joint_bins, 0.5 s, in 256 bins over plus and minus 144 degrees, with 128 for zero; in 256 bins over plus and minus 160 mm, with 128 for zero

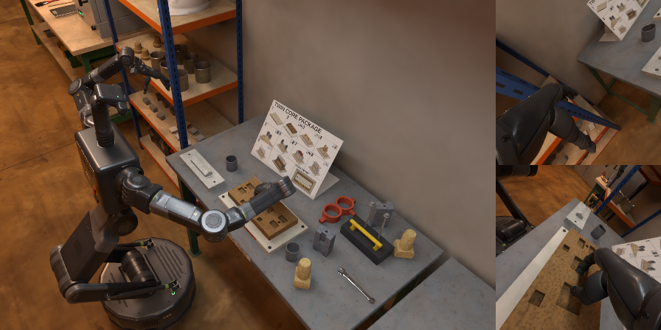R joints 79 62 -65 65 118 -96 -85, 485 -406 919, -3 4 -100, -1 100 4, 27, tips 12 26 124, 17 68 125, 7 69 125, -10 43 56, -22 42 51. L joints 83 86 -43 113 97 -86 11, 398 387 1098, 0 0 -100, -95 31 0, 96, tips 15 12 123, 21 -106 124, 4 -106 125, -13 -107 122, -28 -104 102. Torso joints 242. Base. Camera -173 -1274 2185, 41 60 -69, 83 -56 0

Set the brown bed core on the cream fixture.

127 128 128 128 128 129 127 32 128 128 128 128 128 128 128 128 128 128 128 128 128 128 128 128 128 128 128 128 128 128 255 128 128 128 128 128 128 128 128 128 128 128 128 128 128 128 128 128 128 128
